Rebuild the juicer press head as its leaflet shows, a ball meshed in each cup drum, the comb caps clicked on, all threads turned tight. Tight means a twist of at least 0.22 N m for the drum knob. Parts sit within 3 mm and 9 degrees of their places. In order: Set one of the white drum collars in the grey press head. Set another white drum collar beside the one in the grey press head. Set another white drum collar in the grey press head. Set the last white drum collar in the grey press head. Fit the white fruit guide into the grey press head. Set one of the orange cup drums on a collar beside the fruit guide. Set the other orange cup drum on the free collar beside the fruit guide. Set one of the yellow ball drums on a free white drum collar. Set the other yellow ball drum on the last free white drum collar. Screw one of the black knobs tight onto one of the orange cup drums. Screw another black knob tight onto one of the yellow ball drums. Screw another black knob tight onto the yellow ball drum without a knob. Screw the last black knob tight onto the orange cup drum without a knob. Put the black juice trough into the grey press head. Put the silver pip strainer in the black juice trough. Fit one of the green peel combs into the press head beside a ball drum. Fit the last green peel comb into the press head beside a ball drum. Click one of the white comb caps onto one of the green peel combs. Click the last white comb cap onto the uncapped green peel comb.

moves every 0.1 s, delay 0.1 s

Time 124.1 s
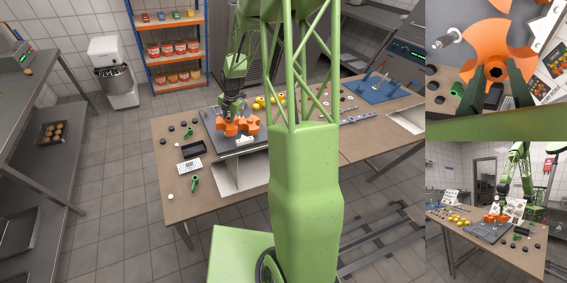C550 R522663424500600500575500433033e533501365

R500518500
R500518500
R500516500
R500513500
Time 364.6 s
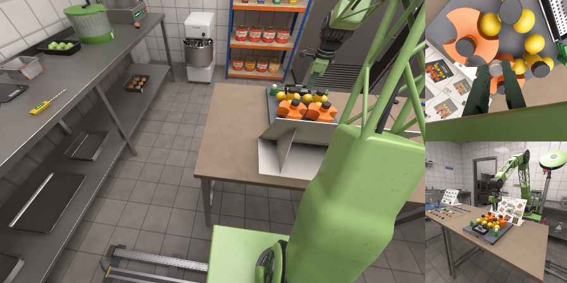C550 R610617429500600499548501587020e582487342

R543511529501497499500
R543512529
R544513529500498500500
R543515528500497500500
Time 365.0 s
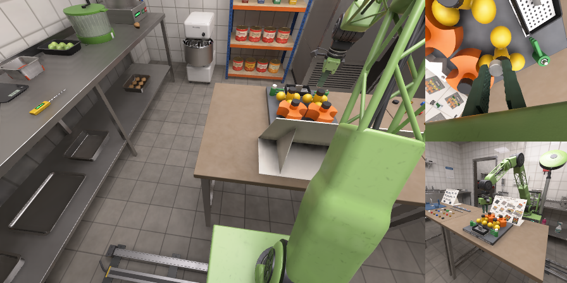C550 R631622443500600499545501589020e593496353

R541516527
R537518524501498499500
R531519521501498499500
R520517514
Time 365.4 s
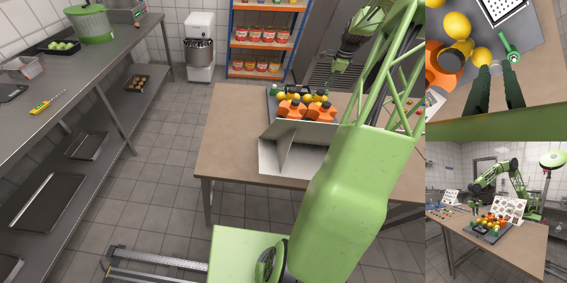C550 R648629454500600499542501591020e604508364

R511514508500499500500
R504507502
hold
R500499500
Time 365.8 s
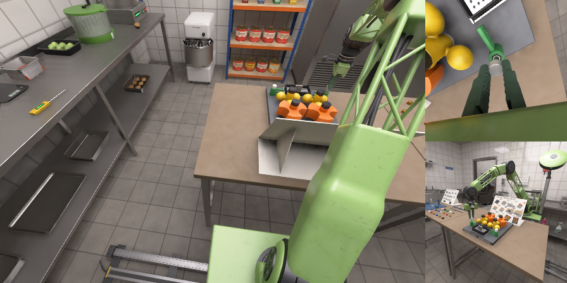C550 R654635458500600499540501592020e609514369

hold
hold
hold
hold
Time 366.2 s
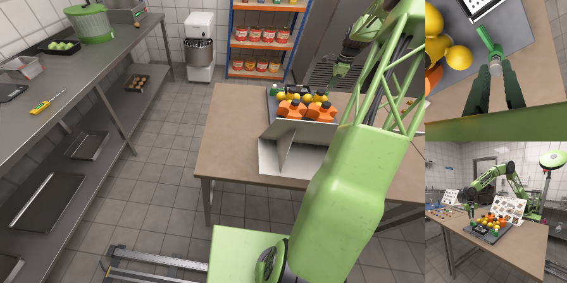C550 R654635458500600499540501592020e609514369

R499499499
hold
hold
hold
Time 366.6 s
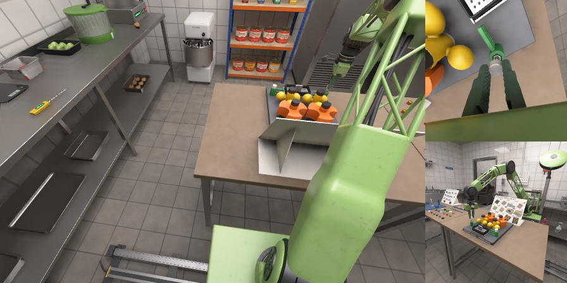C550 R654634458500600499540500592020e609514369

R500505501
R500510501
R500512501
R500510500
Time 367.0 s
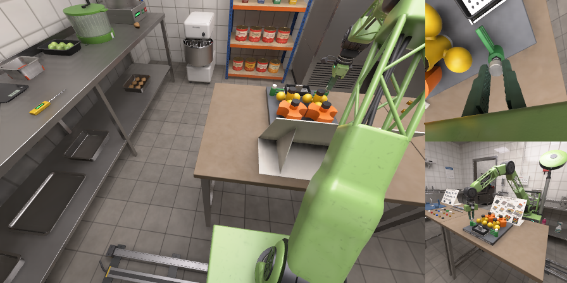C550 R654637458500600499540501592020e609515369

R500509500
R500509500
R500508500
R500508500
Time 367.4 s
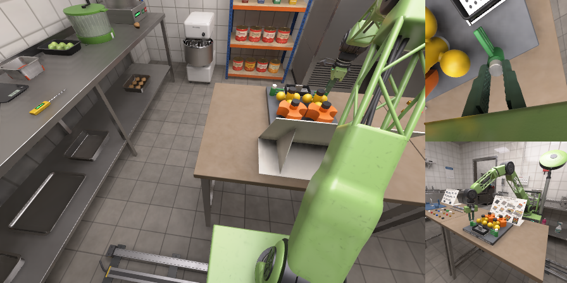C550 R654640458500600499540500592020e610516371

R500509500
R500509500500500500500
hold
hold
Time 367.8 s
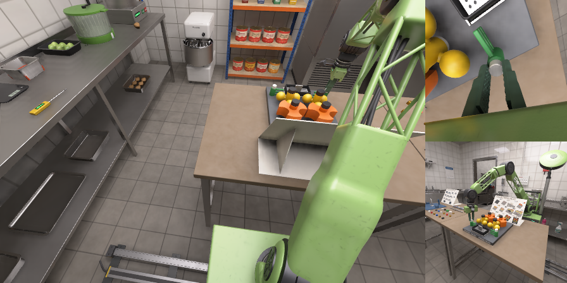C550 R654640458500600500540500592020e610516371

R500503500
R500499500
R500498500
hold
hold
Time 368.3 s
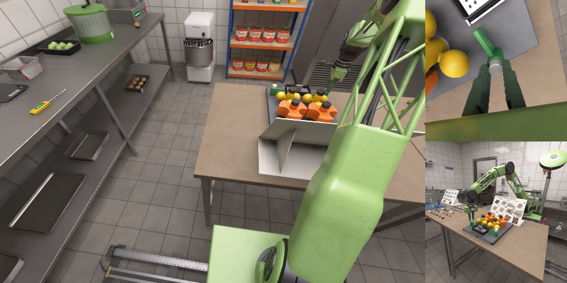C550 R654640458500600500540500592020e610516371

R500500500
hold
hold
hold
R500500500500500500539
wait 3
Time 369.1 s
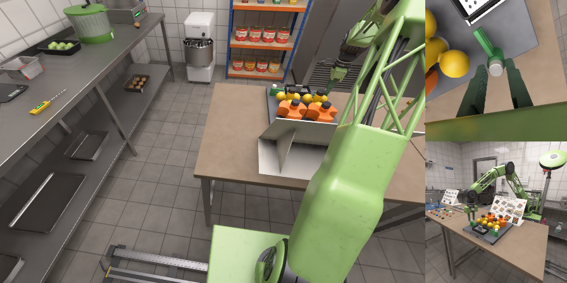C550 R654640458500600500540500592037e610516371

hold
hold
R500497500
R500489500
